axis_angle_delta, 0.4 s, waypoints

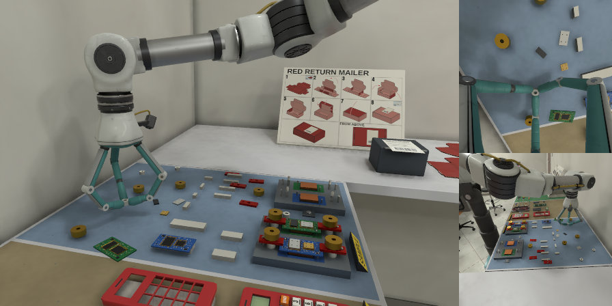R 619 -162 3, -1 0 -100, -69 73 1, 10, tips 0 -12 167, 10 5 167, -10 6 167. Base. Camera 308 315 298, 21 -93 -30, -97 -22 2

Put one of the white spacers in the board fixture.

position: -13.4 -4.7 2.9; rotation: 0.01 -0.01 1.00 16.1; gripper: 0.0; thumb: 0.0 0.1 -0.1; index: -0.3 -0.1 -0.1; middle: 0.3 -0.2 -0.1
